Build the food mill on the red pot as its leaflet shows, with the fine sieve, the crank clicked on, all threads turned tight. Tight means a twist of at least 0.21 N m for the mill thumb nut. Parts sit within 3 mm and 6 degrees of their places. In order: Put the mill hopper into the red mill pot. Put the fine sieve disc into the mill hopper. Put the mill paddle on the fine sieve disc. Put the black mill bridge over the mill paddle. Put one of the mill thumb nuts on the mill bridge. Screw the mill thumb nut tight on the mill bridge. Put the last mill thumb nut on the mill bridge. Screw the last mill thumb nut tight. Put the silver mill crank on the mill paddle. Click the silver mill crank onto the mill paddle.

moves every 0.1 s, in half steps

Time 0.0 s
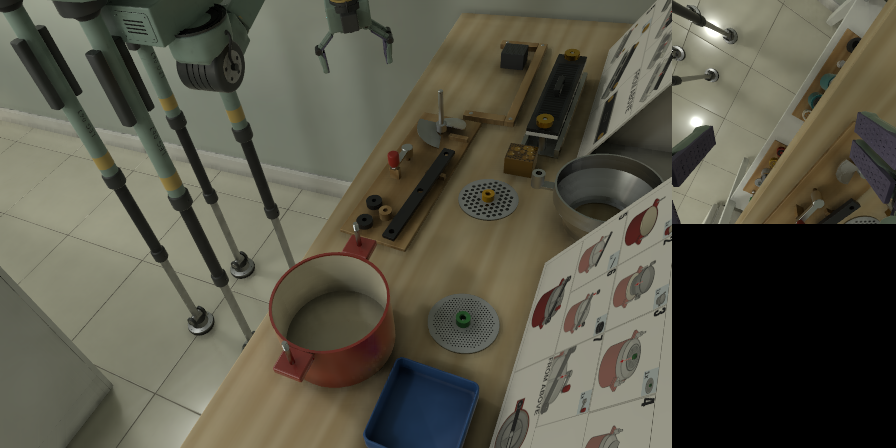C545 R491651508503600503600497507120e452607587

R500500500500500500460
R506496494496492496460
R517490483489482488460
R523486475481474483460
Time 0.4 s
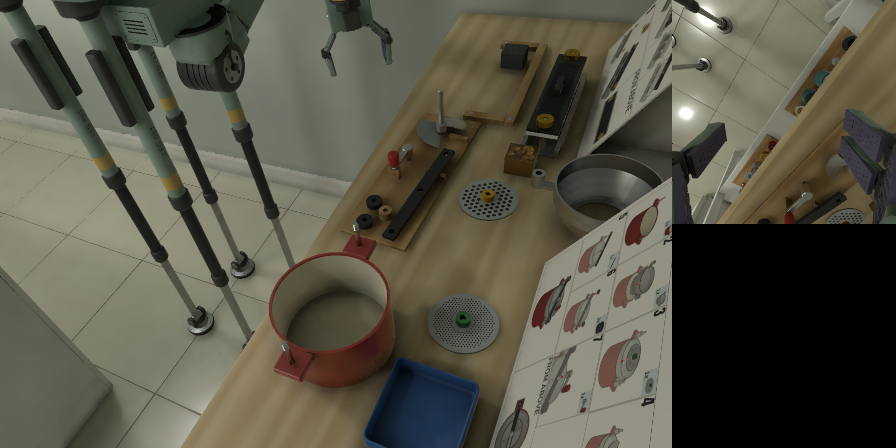C545 R493650506508600499598492515101e451607587

R525484473479472483460
R527484473477472485460
R527484473477472485460e484502509
R525484475475474487460e482506511
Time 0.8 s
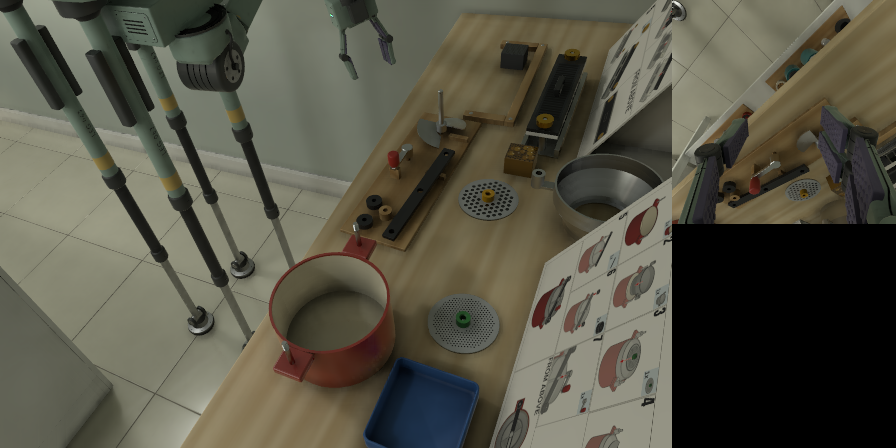C545 R498647501520597486592486536064e449608589

R525484475472474489466
R525484473470474489500
R525484473470474491500
R525484473470476493500
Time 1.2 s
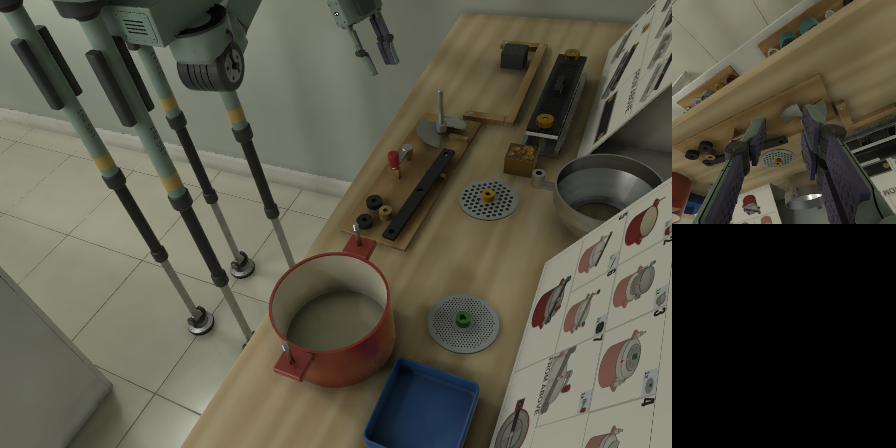C545 R503643495531591471583490555035e446610591

R525486473470476493500
R525488473470478495500e494518510
R525488473468478495500e490518512
R525488475466480497500
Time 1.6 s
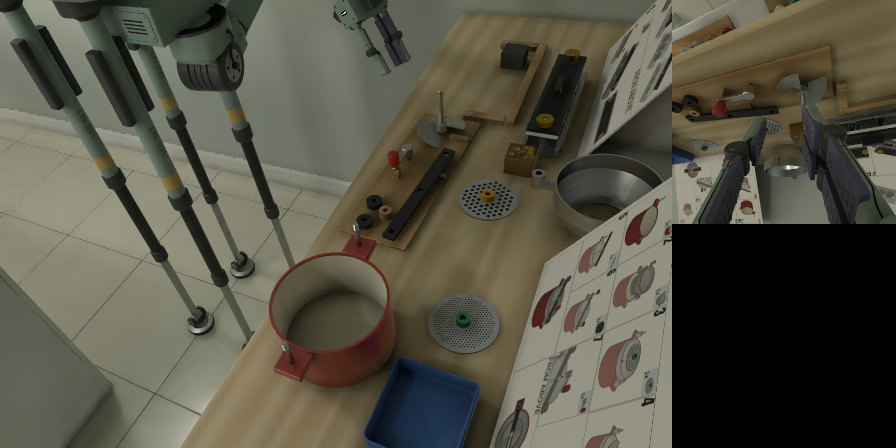C545 R509641490540582459573500569035e445614593

R525488475466480499500
R525488473464480501500
R525488473464482501500
R523490475466484501500e498528508
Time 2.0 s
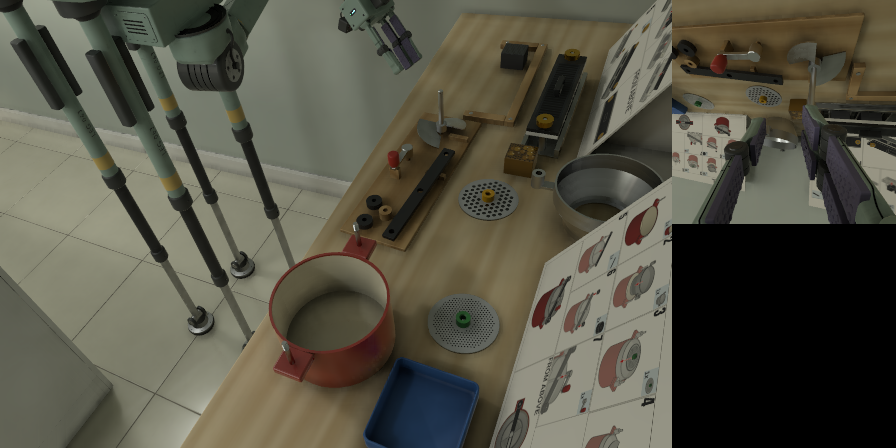C545 R514638484546570445563518576035e446620594

R525490475466484501500
R527490473468482507500
R529492467471480517500
R533492465475480523500
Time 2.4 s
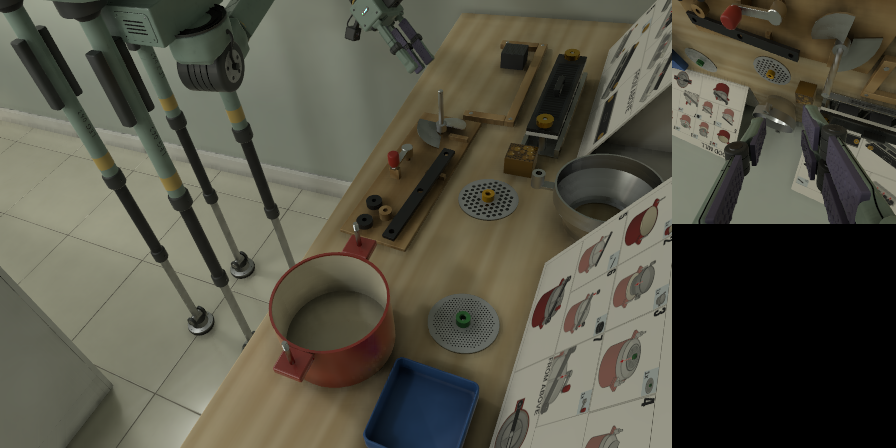C545 R520637478548561437550539577035e448624594

R534492463477480525500e537478478
R533492465479480525500
R531492465479480525500
R531492465479480525500
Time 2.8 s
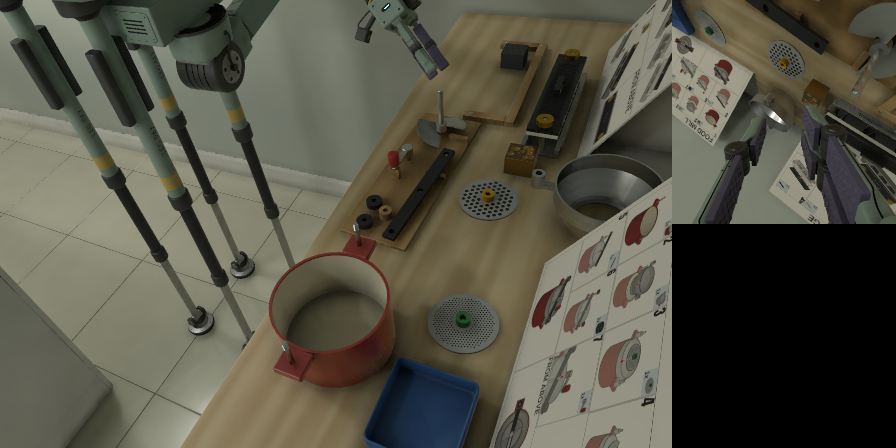C545 R526635471546560435531558575035e456620589

R533492465479480525500
R533492467483482527500
R529494469489484530500e535474465
R527496471495484534500
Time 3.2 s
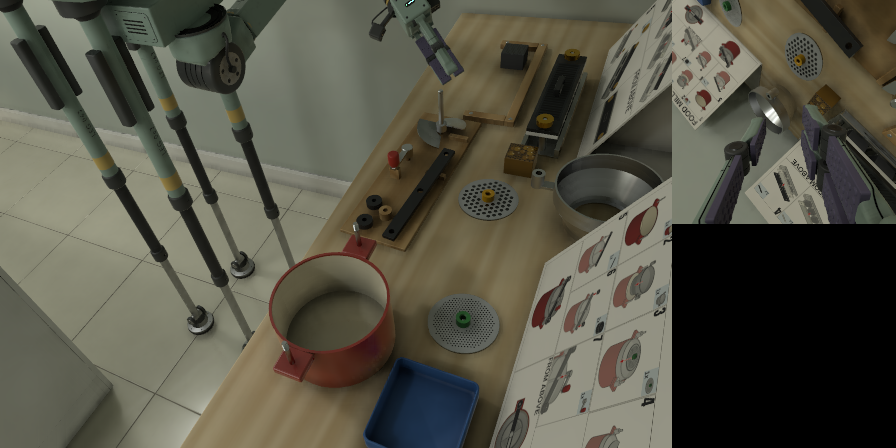C545 R533634464542562434508570571035e464617583

R523496475501484536500
R523496475503486536500
R525496475505484534500
R519498481505488524500e536484457
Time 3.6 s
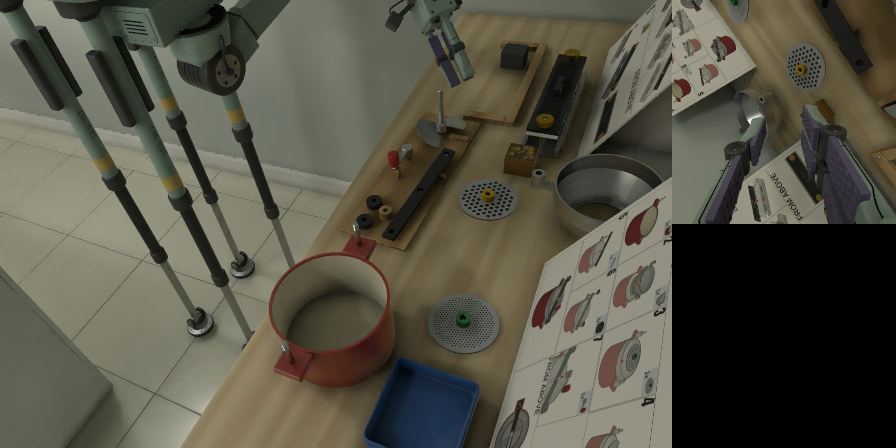C545 R538633459532573439483567572035e473610573

R506496490504494512500
hold
hold
hold
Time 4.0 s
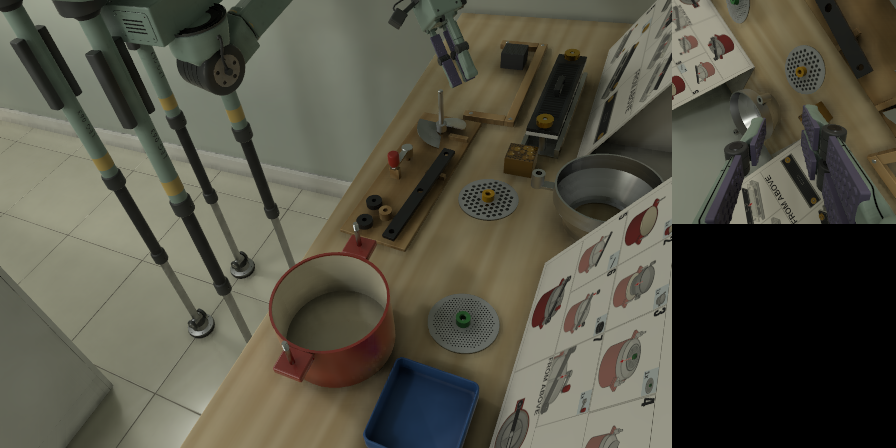C545 R538633459530574440480566572035e475610570

B502498501
B507492505
B514484510
B521476516
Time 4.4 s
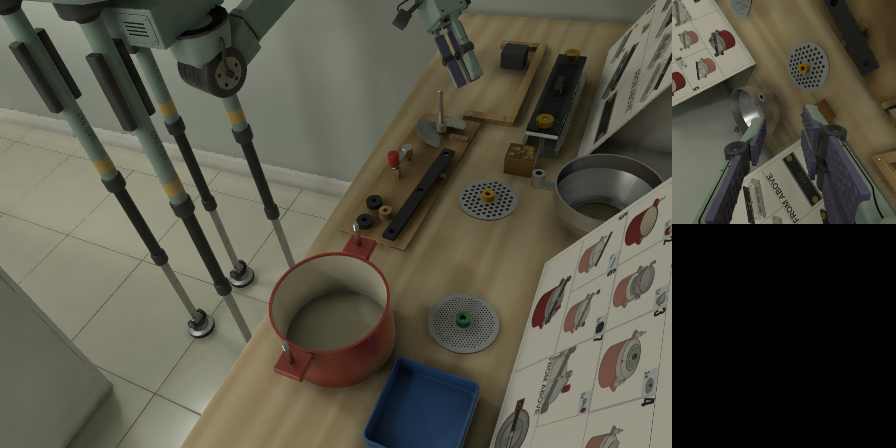C545 R541632457532574441479566572035e475610568

R502502498 B527469520
B532464523
B535461525
R500502498 B536461526
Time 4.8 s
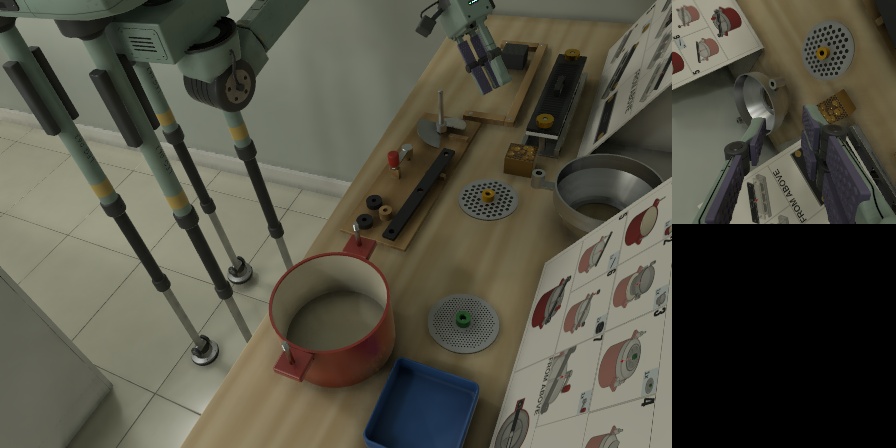C545 R551633449535574443474566570035e478610557

B536461526
B535462526
B531465523
B525471519
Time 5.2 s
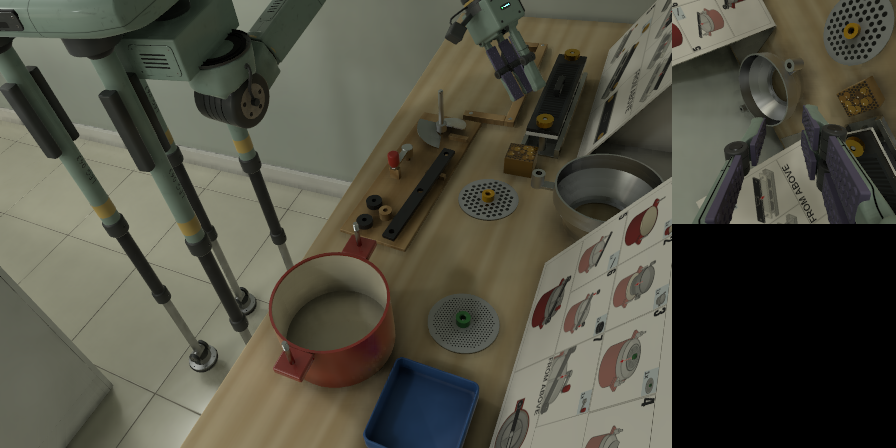C545 R562633443539574446469566568035e482610545

B519478514
B512487509
hold
hold
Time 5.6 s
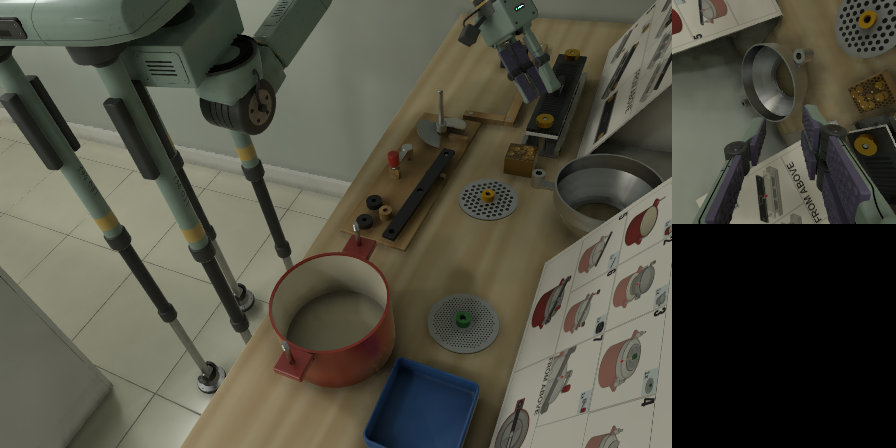C545 R566633441540574447468566568035e484610540

hold
hold
hold
hold
hold
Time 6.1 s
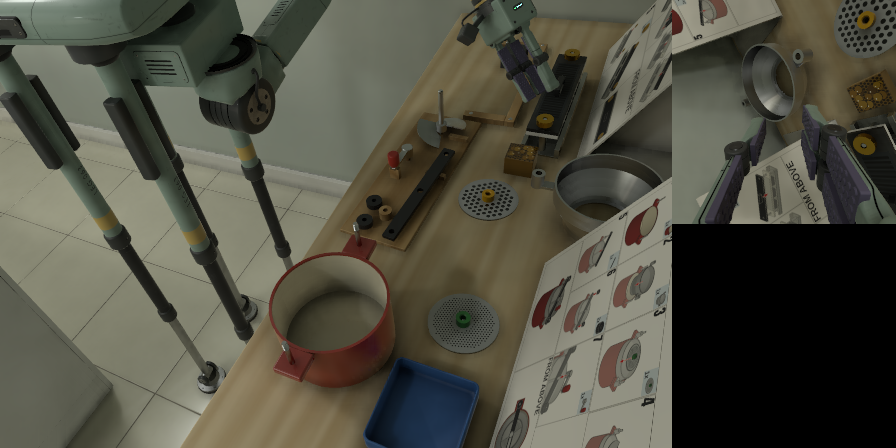C545 R566633442541574447468566568035e484610541

R511514486510502510500
R519526475519502523500e558490444
R525534465523504529500e577498425
R525534467523504529500e575500419
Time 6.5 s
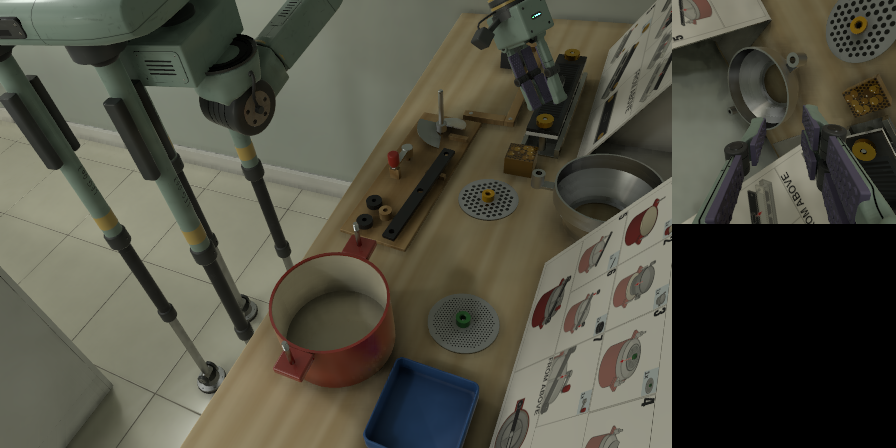C545 R569637438530584454461555574035e493609532

R523534469525504529500e572504415
R521532469525502527500e568510411
R523534467523502529500
R523534469523504529500
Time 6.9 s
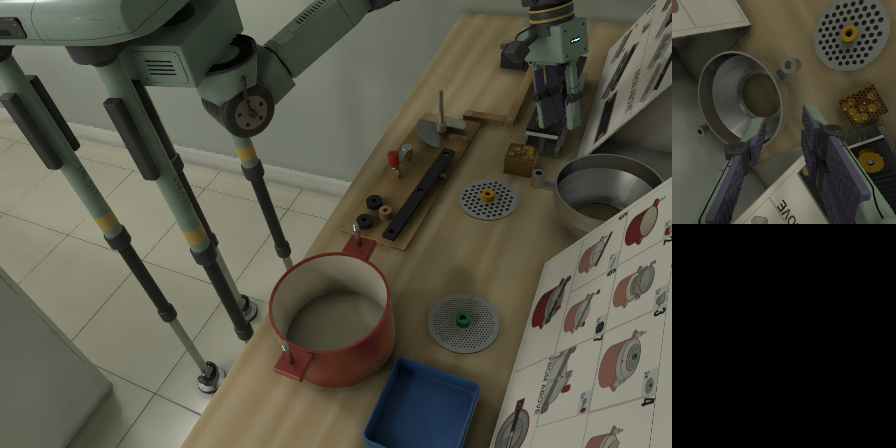C545 R574644431510594468454533583035e508610514

R521534471523504527500
R517536475525504527500
R513542481525504527500
R508546488523504525500e524510405
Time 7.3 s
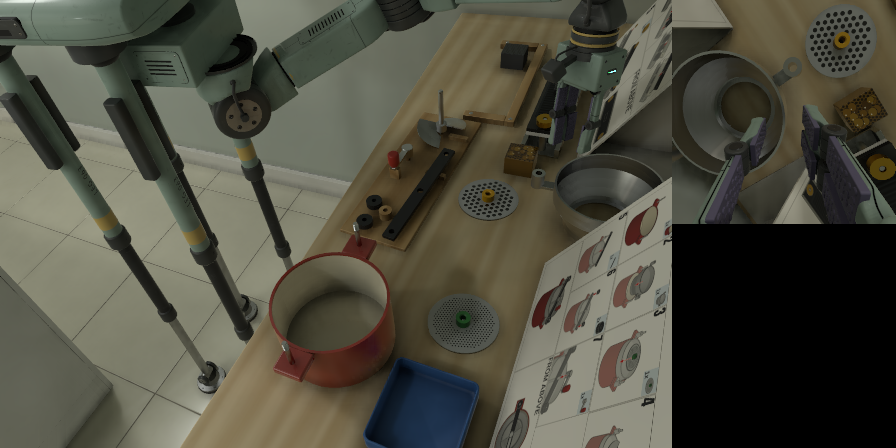C545 R578651426489598484453509588035e516612492

R504550494513502517500e512512448
R502550498506500506500e506516488
R500540502
R500524500500500498465
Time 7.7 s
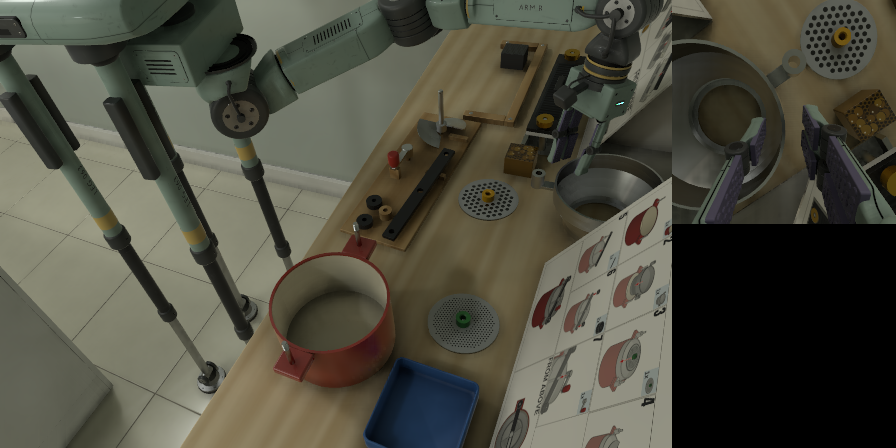C545 R578661426481598490453500588035e519615485

R500512500
hold
hold
R500500500
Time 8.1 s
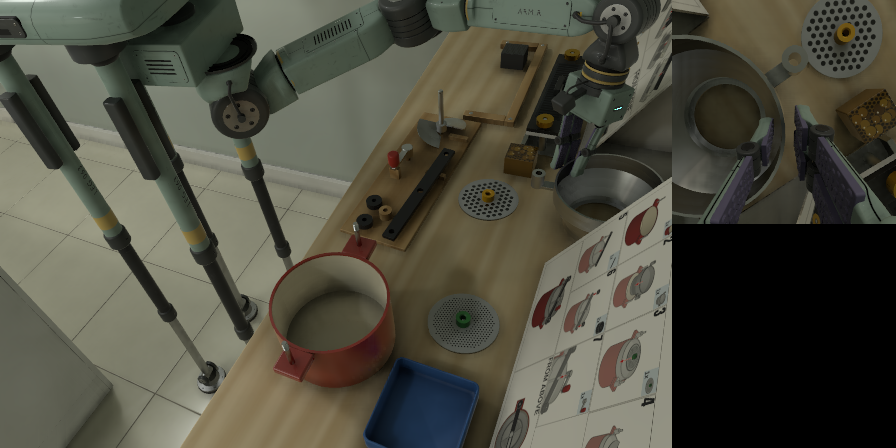C545 R578663425482598490453500588015e519616486

hold
hold
hold
hold
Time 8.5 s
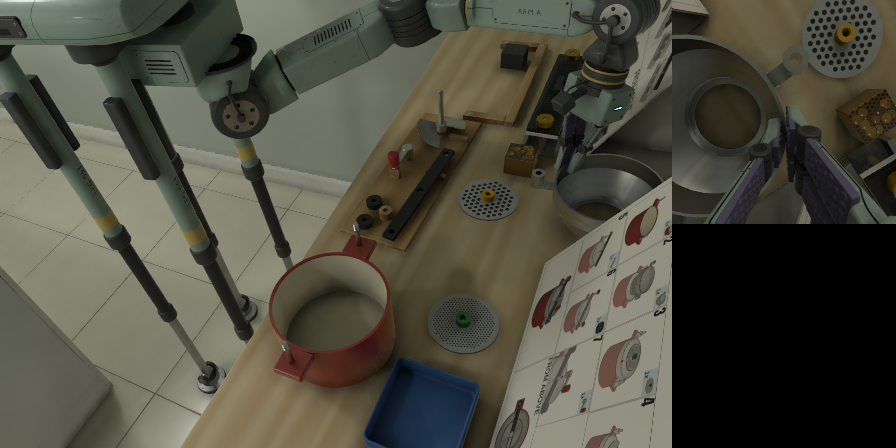C545 R578663425482598490453500588003e519616486

R500480500
R500454500
R500420498
R496398500e487454469
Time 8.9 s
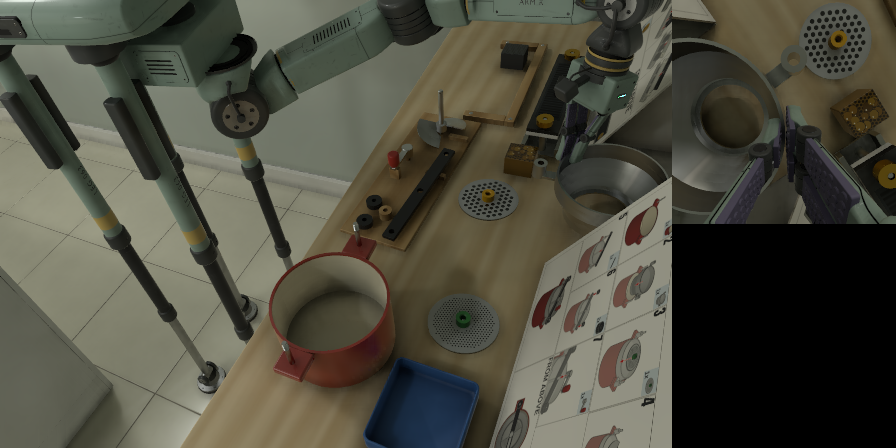C545 R578655426481598491453499588003e518613483

R482392509e480446489
R463404518e477450523
R436438535e471460575
R412470546498502500500e463470611
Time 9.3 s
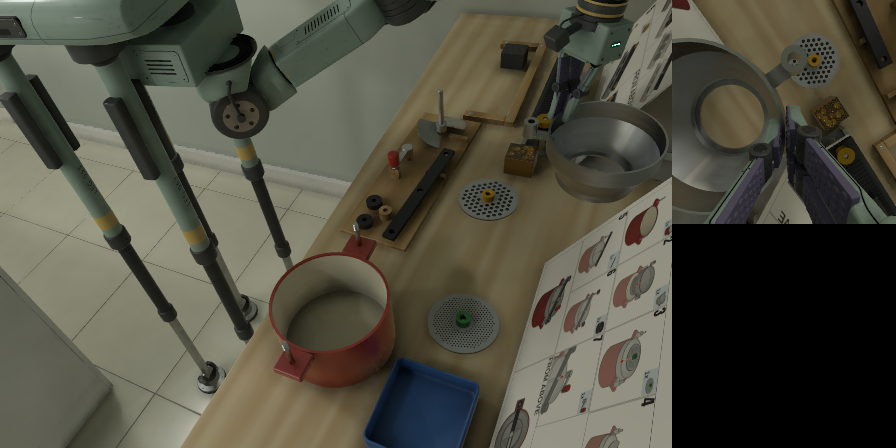C545 R571636429482598491453500588003e514603487

R402492550498512500500e457480616
R400494542498526498500e460484596
R401490522500536498500e465486569
R404480500498538498500e472486543
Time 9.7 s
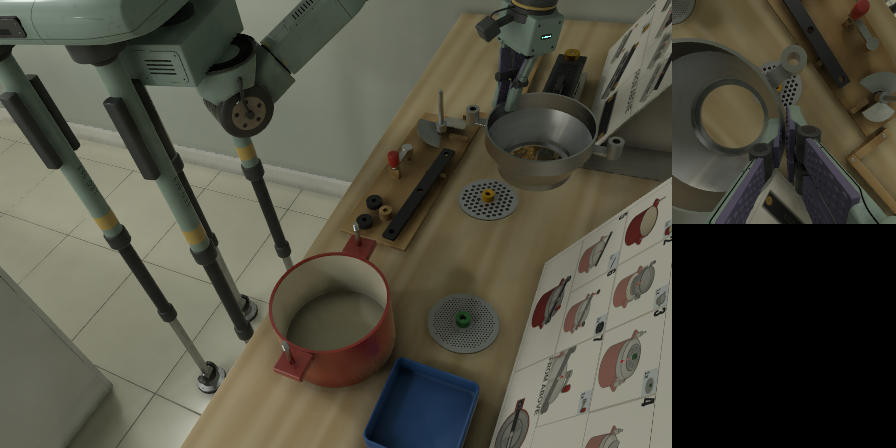C545 R551635437483598494467501594003e505599508

R411472474496538496500e481486517
R416468454494540494500e488486504
R420462439492540494500e509500484
R431460431490538494500e523514471
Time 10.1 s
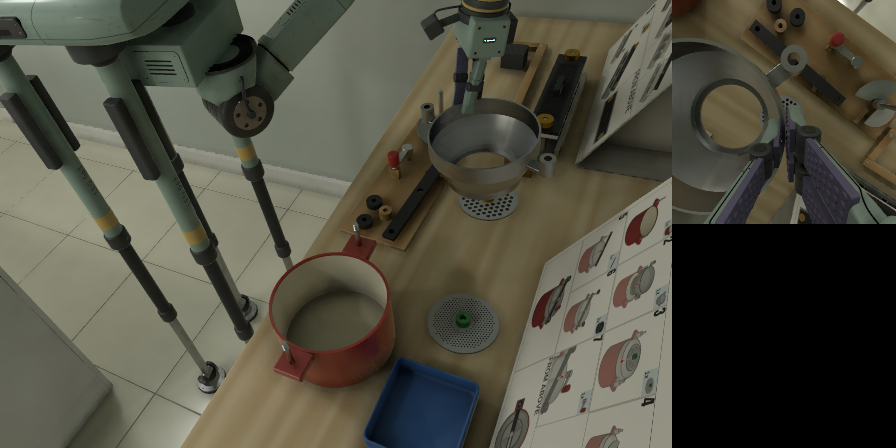C545 R534628429486599496494503600003e503596508

R435462425488538494500e524510461
R439464423488538496500e516496455
R435466419490538496500e512488444
R435476419494538496500e513488436
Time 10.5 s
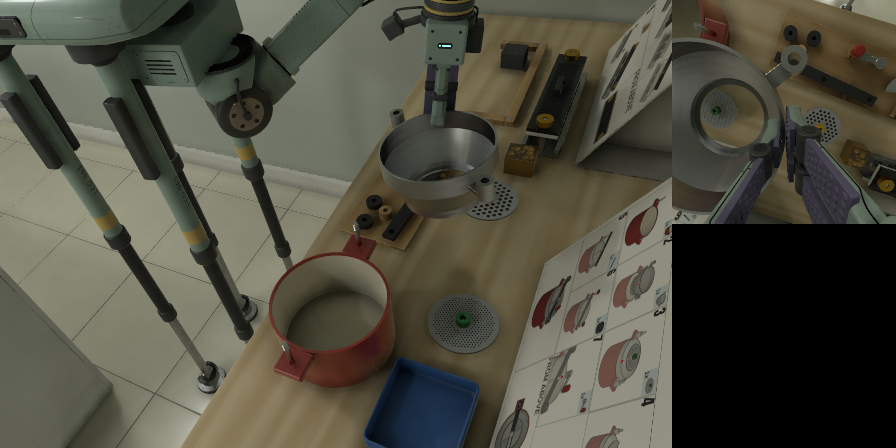C545 R521621414489599493521510597003e507596498

R433486417496540498500e515492427
R433494417498540500500e513492422
R431498417498538500500e509494418
R431498417500538500500e506494412
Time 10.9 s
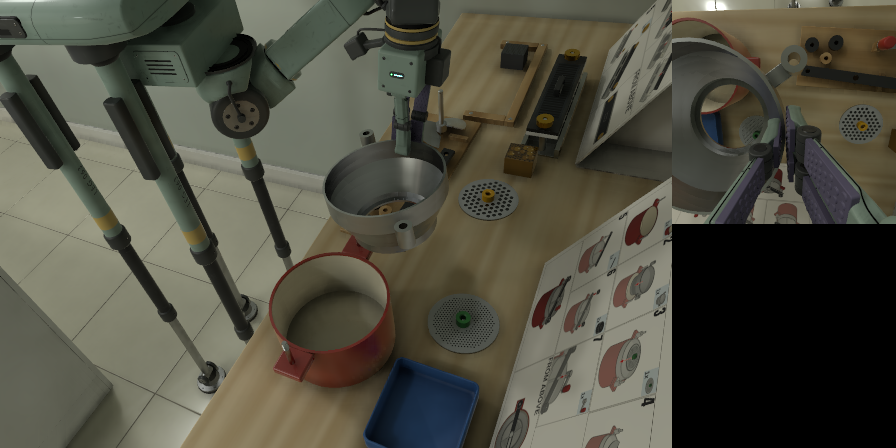C545 R507620397488599496547509588003e510594482

R431498415500540500500e502498408
R433498417500538502500e496498406
R435500419502538502500e488498403
R439502423506538502500
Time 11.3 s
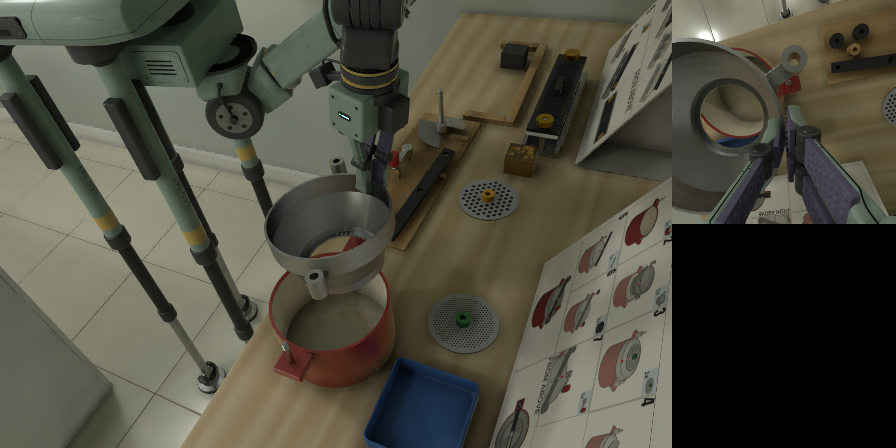C545 R493620380487599502570508571003e509593462

R449514438512536500500
R460528454514532499500
R477548473514530499500
R489558488510526500500e505528468
